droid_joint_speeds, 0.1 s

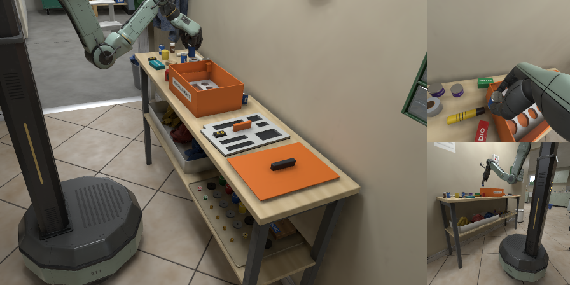R joints -13 11 120 -20 -95 53, 619 74 988, 21 24 -95, 73 -68 -1, 15, tips 19 32 148, 21 78 150, 8 54 76, -14 52 67. Torso joints 683. Base. Camera -27 -1326 1471, 41 72 -55, 89 -46 6

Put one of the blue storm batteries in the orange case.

[0.50, 0.18, -0.21, 0.28, 0.11, -0.30, 1.00, 0.000, 0.000, 0.000, 0.000, 0.000, 0.000, 0.000, 0.000, 0.000, 0.000, 0.000, 0.000, 0.000, 0.000, 0.000, 0.00]
